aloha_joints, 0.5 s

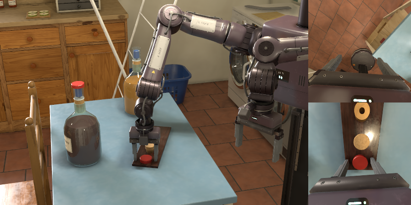R joints -63 132 22 95 -41 14 92, 466 -382 24, 0 0 -100, -64 77 0, 67. L joints 128 24 -118 96 -76 33 157, 499 114 275, 0 0 -100, 0 -100 0, 110. Torso joints 712. Base. Camera 1452 694 919, -63 -66 -42, -71 70 -2
[2.231, 0.422, -2.064, 1.669, -1.322, 0.570, 2.739, 1.00, -1.098, 2.308, 0.378, 1.660, -0.724, 0.242, 1.613, 0.61, 0.712, 0.000, 0.000, 0.000]

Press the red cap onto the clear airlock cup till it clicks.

[2.231, 0.422, -2.064, 1.668, -1.322, 0.570, 2.739, 1.00, -1.096, 2.304, 0.377, 1.661, -0.722, 0.243, 1.610, 0.13, 0.712, 0.000, 0.000, 0.000]
